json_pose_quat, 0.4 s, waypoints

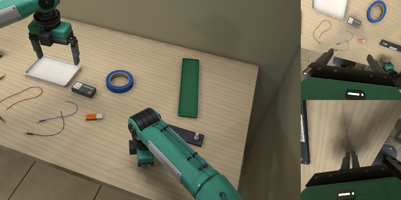R 542 -339 26, -1 0 -100, -95 -32 1, 8. L 702 -28 274, 0 0 -100, 0 -100 0, 110. Camera 76 -438 878, 65 12 -75, 21 -98 3
{"right": {"position": [0.542, -0.339, 0.026], "rotation": [0.001, 0.811, -0.585, -0.004], "gripper": 0.008}, "left": {"position": [0.702, -0.028, 0.274], "rotation": [0.001, -1.000, 0.000, 0.001], "gripper": 0.110}}

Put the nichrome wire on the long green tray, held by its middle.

{"right": {"position": [0.541, -0.338, 0.009], "rotation": [0.001, 0.813, -0.582, -0.005], "gripper": 0.009}, "left": {"rotation": [0.001, -1.000, 0.000, 0.000]}}
